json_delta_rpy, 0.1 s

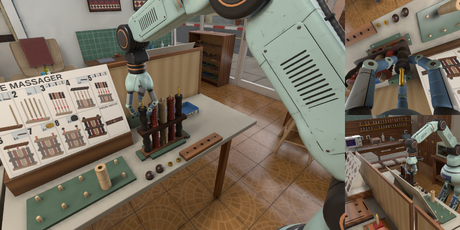R 551 83 1033, 0 0 -100, 78 62 0, 28, tips 0 -21 146, 19 11 146, -19 11 146. Base. Camera 31 322 1360, 69 -50 -53, -59 -80 -2

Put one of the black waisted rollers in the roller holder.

{"arm": {"position": {"x": 0.0, "y": 0.0, "z": 2.9}, "grip": 0.09}}
